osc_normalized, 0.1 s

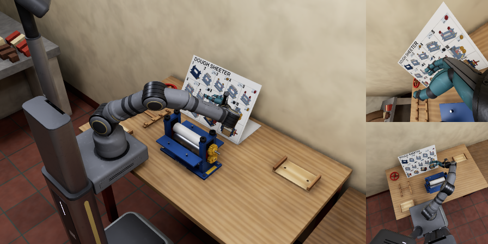R 491 -174 1060, 2 100 2, 85 -1 -52, 56, tips 13 5 105, 18 74 105, 3 73 106. Base. Camera -521 -1040 2015, 54 56 -64, 70 -71 -3

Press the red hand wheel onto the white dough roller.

[0.000, 0.004, 0.000, 0.000, 0.000, 0.000, -0.40, 0.000, 0.000, 0.000, 0.000, 0.000, 0.000, 0.000, 0.000, 0.000, 0.050, 0.062, 0.000]
